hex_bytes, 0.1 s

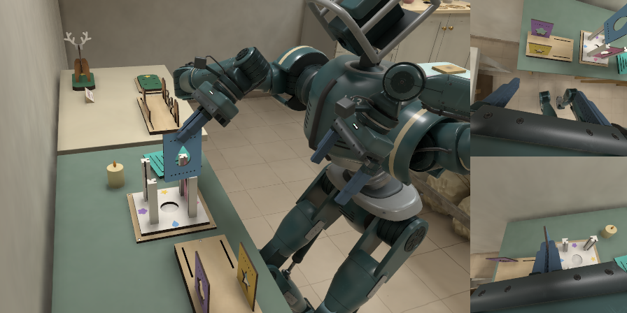R -89 404 769, -67 66 -35, -46 0 89, 3. L 197 401 630, -44 90 -1, -21 -9 97, 110. Base. Camera 671, 3 50 86, 100 -6 0

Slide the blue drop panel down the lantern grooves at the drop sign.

81688682D79C7EA860FFE800800800800800800000800800800
